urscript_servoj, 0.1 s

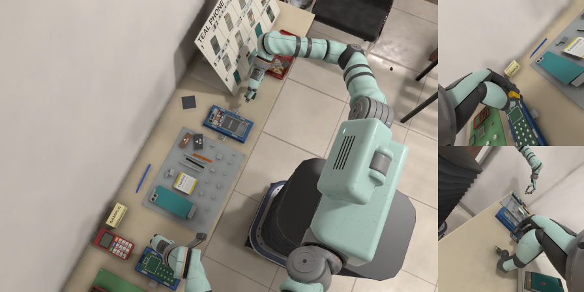R joints 28 63 -12 101 140 -88 -39, 447 -258 21, 2 30 -96, 6 95 30, 26, tips 14 13 91, 14 66 91, 6 37 62. L joints 69 103 -58 127 90 -65 71, 474 337 120, 0 0 -100, -100 1 0, 5, tips 13 -31 105, 22 -48 106, 5 -47 105. Torso joints 195. Base. Camera 309 306 1257, 13 -26 -96, -91 -42 0
servoj([0.4842, 1.0981, -0.2083, 1.7682, 2.4416, -1.5438, -0.6869]) # right
rq_move(173) # right
set_thumb([0.014, 0.013, 0.091]) # right
set_index([0.014, 0.066, 0.091]) # right
set_middle([0.006, 0.037, 0.062]) # right
servoj([1.2117, 1.8060, -1.0051, 2.2210, 1.5739, -1.1350, 1.2464]) # left
rq_move(240) # left
set_thumb([0.013, -0.031, 0.105]) # left
set_index([0.022, -0.048, 0.106]) # left
set_middle([0.005, -0.047, 0.105]) # left
set_torso([0.195])
set_base([0.000, 0.000, 0.0000])

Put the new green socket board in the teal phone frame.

servoj([0.4899, 1.0936, -0.2107, 1.7734, 2.4431, -1.5379, -0.6787]) # right
servoj([1.2108, 1.8050, -1.0058, 2.2204, 1.5728, -1.1346, 1.2466]) # left
rq_move(255) # left
set_thumb([0.014, -0.041, 0.101]) # left
set_index([0.019, -0.039, 0.103]) # left
set_middle([0.005, -0.043, 0.103]) # left
